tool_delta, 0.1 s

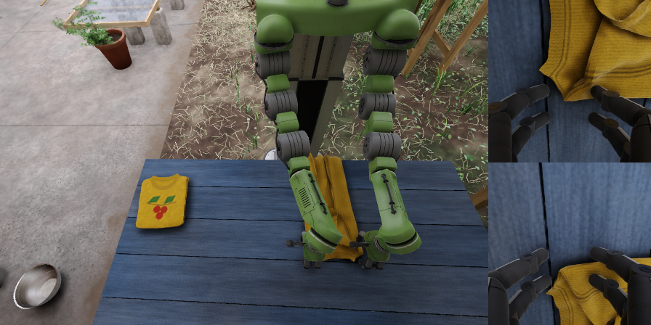R 177 924 215, 0 100 7, 5 -7 100, 47, tips 18 -32 146, 18 32 147, -18 31 147, -18 -32 147. L 375 922 211, 1 100 7, 5 -7 100, 47, tips 19 32 147, 18 -32 147, -18 -32 146, -18 32 147. Base. Camera 1750, -5 83 55, 100 6 0

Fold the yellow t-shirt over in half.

R500499507500500500499t500500500i500500500m500500500r500500500 L501499508500500500499t500500500i500500500m500500500r500500500
